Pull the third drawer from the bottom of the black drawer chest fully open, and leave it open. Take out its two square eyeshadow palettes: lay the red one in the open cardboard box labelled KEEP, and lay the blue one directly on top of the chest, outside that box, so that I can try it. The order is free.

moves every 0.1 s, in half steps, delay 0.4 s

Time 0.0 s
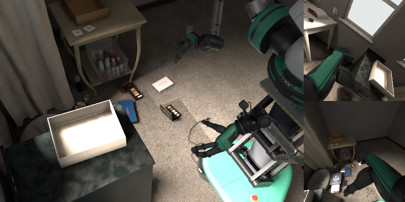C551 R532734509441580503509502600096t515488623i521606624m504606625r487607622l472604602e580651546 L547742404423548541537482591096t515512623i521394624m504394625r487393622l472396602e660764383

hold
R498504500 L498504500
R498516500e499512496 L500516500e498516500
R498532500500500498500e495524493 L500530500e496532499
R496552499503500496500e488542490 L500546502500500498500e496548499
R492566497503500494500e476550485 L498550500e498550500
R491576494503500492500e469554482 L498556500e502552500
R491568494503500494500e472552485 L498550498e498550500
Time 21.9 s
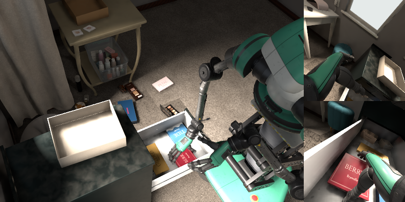C551 R556908472510596474414496449096t515470612i521624612m504624614r488624610l471620589e580787529 L547771404423548541537482591096t515512623i521394624m504394625r487393622l472396602e655798383

Rt500502501i500492504m500494503r500493504l500495504
Rt500503502i500493504m500494503r500494503l500495504
Rt500504502i500499500m500495503r500494503l500496503
Rt500504503m500495503r500494503l500496503
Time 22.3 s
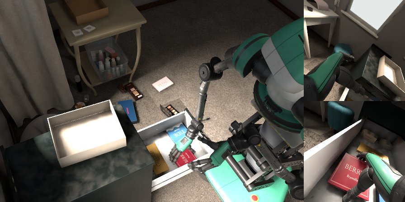C551 R556908472510596474414496449096t515474615i521617618m504617619r488618615l472615595e580787529 L547771404423548541537482591096t515512623i521394624m504394625r487393622l472396602e655798383

Rt500499499i500501499m500494503l500493504
Rm500493503r499494503l500497502
Ri500501500m500493503r499499500
Rt499500500m500492502
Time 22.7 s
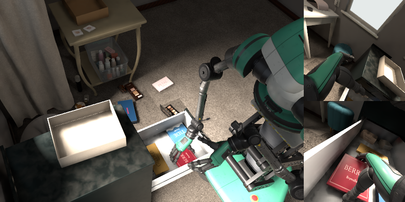C551 R555908472510596474414495449096t515478617i521613620m504614622r488613618l472609599e580787529 L547771404423548541537482591096t515512623i521394624m504394625r487393622l472396602e655798383

hold
hold
hold
Rm499493502
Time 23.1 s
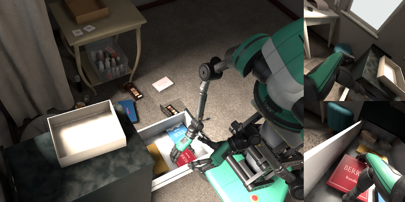C551 R555908472509596474414494449096t516476616i521614619m505612623r487611619l472607601e580787529 L547771404423548541537482591096t515512623i521394624m504394625r487393622l472396602e655798383

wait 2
Rt500502501i500497501m499497500
Rt500511504i500493503m499494501r500499500
Rt500520507i500488504m499491502r500498501l500498501
Rt500523506i500487504m499489502r501497501
R504504501r501496501
R502488502t498522505i499485505m499487503r500495501l500499501
R499466506500502498500
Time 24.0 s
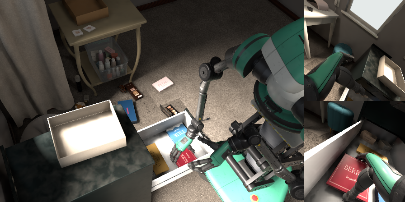C551 R555908472509596474414494449096t516480618i521612621m505612623r487611619l472607600e580786529 L547771404423548541537482591096t515512623i521394624m504394625r487393622l472396602e655798383

R487436514i500484505m500487503l500498501e480454553
R479416525500502500500t497521505r501496501l500497502e472436564
R453414536500506500500e471432560
R431426544500512500500e475438548
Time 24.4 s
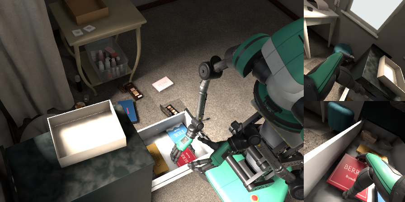C551 R555905472510596475414496450096t517482620i520612621m504611624r487611619l472607601e580784533 L547771404423548541537482591096t515512623i521394624m504394625r487393622l472396602e655798383

R414434547500516500500e475442538
R416436550500518498500t496521504m501488501e478442533
R417434552498518498500e482442531
R419430554498518498500
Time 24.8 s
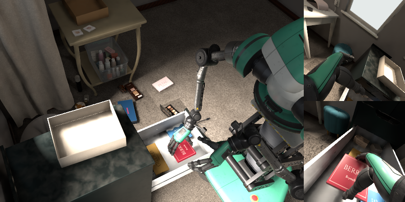C551 R547889479508596475411496454096t516481620i521611621m504611624r487611619l472605602e574771544 L547771404423548541537482591096t515512623i521394624m504394625r487393622l472396602e656798383

R422432559500520498500
R422430559500520500500
R426432562500520500500
R428430562500520500500t495519504i500484505m501487502r501495502
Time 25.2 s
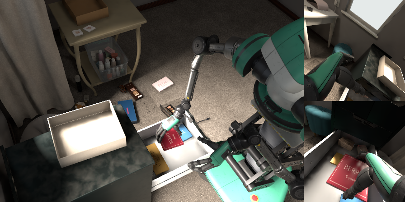C551 R530876490507596474406497465096t516482620i521612621m504611624r487611619l472605602e570759551 L547771404423548541537482591096t515512623i521394624m504394625r487393622l472396602e655798383

R428430562500520500500
R428430560502522500500
R425428555502522502500r501493502
R426426551502520502500
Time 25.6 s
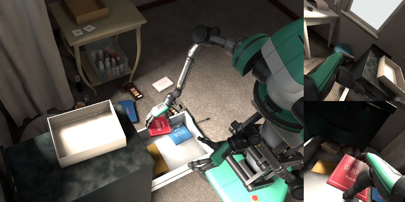C551 R514862502503596473402497480096t516482620i521612621m504611624r487612619l472605602e570748556 L547771404423548541537482591096t515512623i521394624m504394625r487393622l472396602e655798383

R424424547502518502500
R423420541502518502500
R423416533504516503500
R426412525504514503500
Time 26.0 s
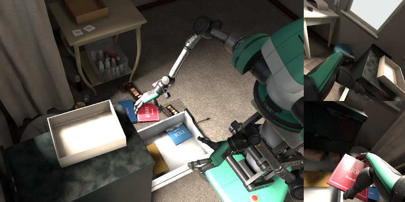C551 R500849512499596474400497493096t515482620i521612621m504611624r487611619l472605602e570740558 L547771404423548541537482591096t515512623i521394624m504394625r487393622l472396602e655798383

R430406516502510500500
R436402507500506500500t496518504m502488502l499498501
R440398497498502500500
R443398490
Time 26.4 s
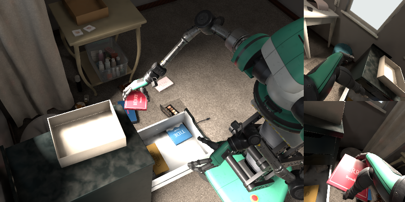C551 R482830521493597476400495506096t515481620i521612621m504611624r487611619l472605602e571733560 L547771404423548541537482591096t515512623i521394624m504394625r487393622l472396602e655798383

R447396478496496501500r500493502l499500500
R451398469494492501500
R452404453494490501500
R453414436496488501500e461502470
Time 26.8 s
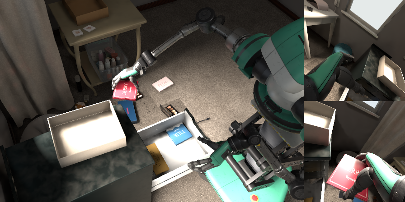C551 R469810521493597476401495509096t515481620i521611621m505611624r487611619l472605602e570731560 L547771404423548541537482591096t515512623i521394624m504394625r487393622l472396602e655798383

R454430420496486501500t497517504r500492503e454500461
R451444410495486503500
R455466400498488502500
R456476394500490502500r500491503
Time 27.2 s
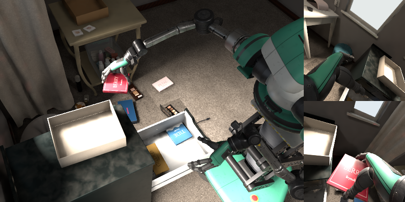C551 R461793513494596472400495503096t515481620i521611621m505611624r487611619l472606601e567731557 L547771404423548541537482591096t515512623i521394624m504394625r487393622l472396602e655798383

R463486390500490502500
R468494386500492502500
R474504385502494500500t498517503r501490503
R480510385504494501500
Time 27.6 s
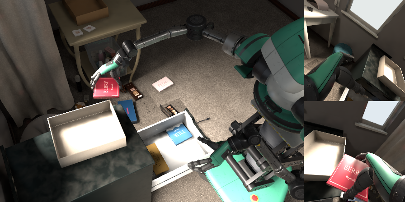C551 R450782491497595469400494493096t515481620i521611621m505611624r487611620l472606601e553733544 L547771404423548541537482591096t515512623i521394624m504394625r487393622l472396602e655798383

R488512388504494501500
R495514393504494501500
R500512413e479500435
R499510437502498500500e487496449
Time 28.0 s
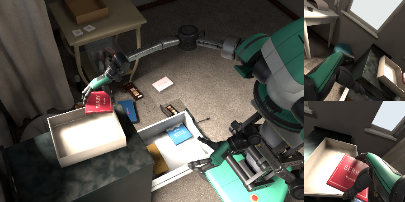C551 R445783468498595470401494487096t516481620i521611621m505611624r487611620l472606601e544735527 L547771404423548541537482591096t515512623i521394624m504394625r487393622l472396602e655798383

R498502467
hold
R502500500500500500500t495515503i499483504
hold
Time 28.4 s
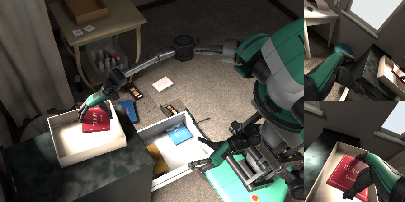C551 R444785449500596472401495484096t516482620i521611621m505611624r487611620l472606601e540736513 L547771404423548541537482591096t515512623i521394624m504394625r487393622l472396602e655798383

hold
R500512502498498500500
R501530506498496498500
R501552506
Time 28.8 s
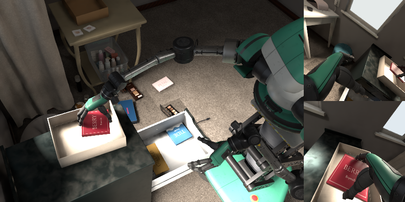C551 R444786448500596473401495484096t516481620i521611621m505611624r487610620l472605601e539736512 L547771404423548541537482591096t515512623i521394624m504394625r487393622l472396602e656798383

R501566504
R502574500
R502570500
R500556500
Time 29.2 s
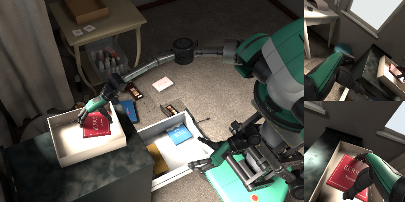C551 R444790448501596472402496482096t516481620i521611621m505610624r487610620l472605601e540737512 L547771404423548541537482591096t515512623i521394624m504394625r487393622l472396602e656798383

R500540502
R500528500
R502522500
R500514500
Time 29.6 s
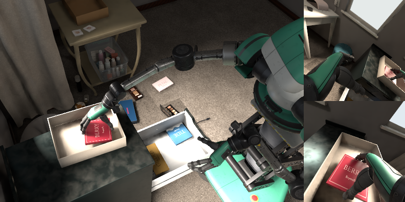C551 R444806449501596472402496482096t516481620i521611621m505610624r487610620l472605601e540745508 L547771404423548541537482591096t515512623i521394624m504394625r487393622l472396602e656798383

R500504500
hold
hold
Rt496514503i500486504m501491501r500491503l501500500
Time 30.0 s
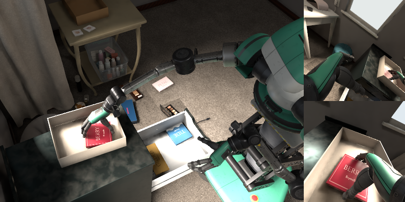C551 R444810449501596472402496482096t516481620i521611621m505610624r487610620l472605601e541747506 L547771404423548541537482591096t515512623i521394624m504394625r487393622l472396602e656798383

Rt498506502i500494502m500496501r500496501l501500500
Rt500499500i500501500m500501500r500501500l499500500
Rt500499499i500501499m500501499r500501499l499501499
Rt500499499i500501499m500501499r500501499l499502498
Rt500499498i500502498m500502498r500502499l500503498
Rt499497498i500504497m500505497r500505497l500504497
